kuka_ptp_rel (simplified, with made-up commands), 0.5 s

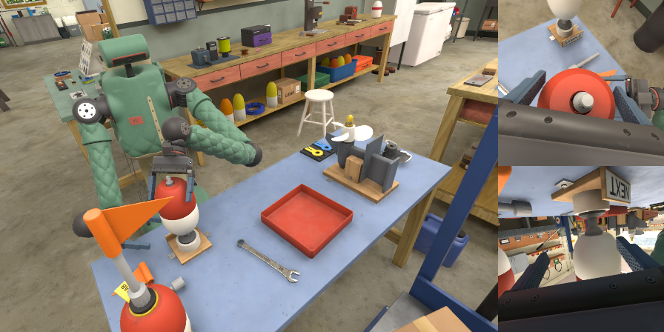R joints 32 5 -3 103 -113 79 135, 862 -73 112, 41 88 -23, -91 40 -9, 110. L joints 65 21 -40 101 -132 90 20, 897 16 256, 60 -37 -71, -54 -84 -1, 110. Torso joints 454. Base. Camera 1565 40 776, -77 27 -57, 39 92 -9

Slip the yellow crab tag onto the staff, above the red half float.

L: PTP_REL {A1 1.80, A2 0.52, A3 0.96, A4 1.09, A5 1.81, A6 2.27, A7 0.76}
